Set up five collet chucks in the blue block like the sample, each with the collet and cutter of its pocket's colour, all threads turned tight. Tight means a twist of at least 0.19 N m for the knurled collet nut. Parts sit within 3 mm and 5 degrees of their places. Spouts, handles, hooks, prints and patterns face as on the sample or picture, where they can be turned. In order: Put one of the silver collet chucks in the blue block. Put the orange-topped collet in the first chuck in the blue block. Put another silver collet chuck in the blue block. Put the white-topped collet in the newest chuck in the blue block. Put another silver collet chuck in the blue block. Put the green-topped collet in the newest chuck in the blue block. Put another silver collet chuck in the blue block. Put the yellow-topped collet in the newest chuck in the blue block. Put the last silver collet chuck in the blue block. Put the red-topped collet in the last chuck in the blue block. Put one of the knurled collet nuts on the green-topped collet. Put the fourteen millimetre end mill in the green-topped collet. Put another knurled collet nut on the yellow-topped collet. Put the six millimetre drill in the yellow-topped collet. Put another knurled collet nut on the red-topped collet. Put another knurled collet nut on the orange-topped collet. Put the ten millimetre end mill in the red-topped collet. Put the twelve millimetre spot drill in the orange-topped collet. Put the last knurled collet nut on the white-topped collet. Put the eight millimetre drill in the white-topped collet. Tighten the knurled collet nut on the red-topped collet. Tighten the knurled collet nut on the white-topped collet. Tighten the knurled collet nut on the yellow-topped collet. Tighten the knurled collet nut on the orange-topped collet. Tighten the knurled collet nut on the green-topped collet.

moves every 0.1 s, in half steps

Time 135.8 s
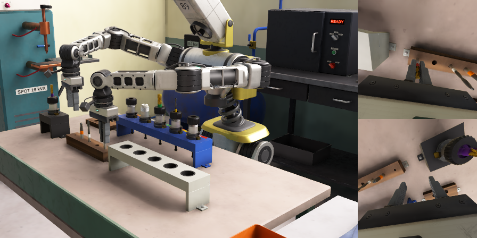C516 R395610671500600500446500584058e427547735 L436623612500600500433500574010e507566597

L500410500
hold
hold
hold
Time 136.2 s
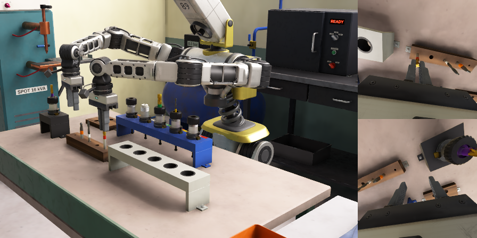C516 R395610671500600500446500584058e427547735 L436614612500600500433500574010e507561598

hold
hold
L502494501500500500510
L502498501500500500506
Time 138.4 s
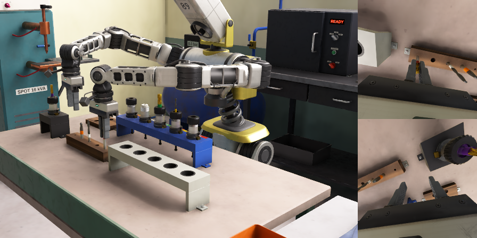C516 R395610671500600500446500584058e427547735 L436620612500600500433500574009e507564597

L506494492
L510492490
L510492490
hold
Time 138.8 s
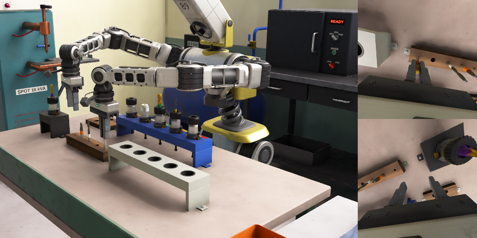C516 R395610671500600500446500584058e427547735 L436620612498600501433498574009e508564595

L503492495
R502498500 L499492502
L492490508
L490490510
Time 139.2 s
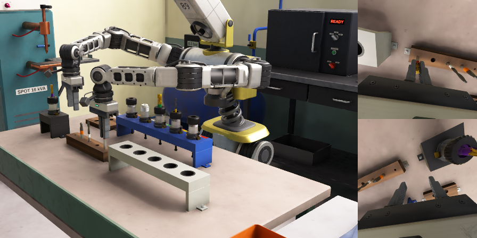C516 R395610670500600500446500584058e427547735 L436620612500600500433500574009e506564598

L490490510
hold
L497490503
L503490497
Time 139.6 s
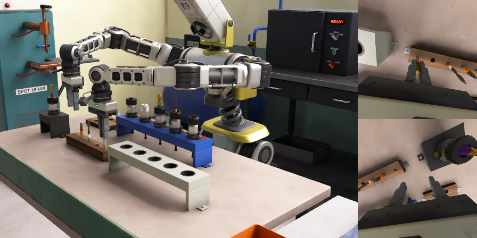C516 R395610670500600500446500584058e427547735 L436620612502600499433502574009e505564599

L508490492
L512490489
L511490487
L508490492
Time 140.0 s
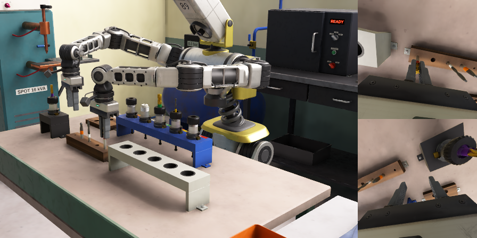C516 R395610671500600500446500584058e427547735 L436620612498600501433498575009e508564595

L503490497
L499490502
L492490508
L490488510
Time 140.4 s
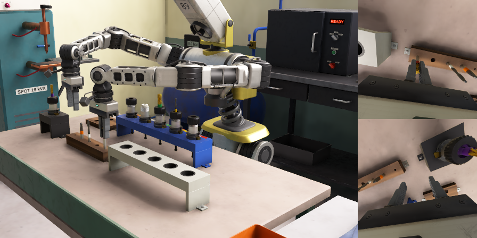C516 R395610670500600500446500584058e427547735 L436620612500600500433500574009e506564598

L490488510
L494488508
L500488500
L503488497
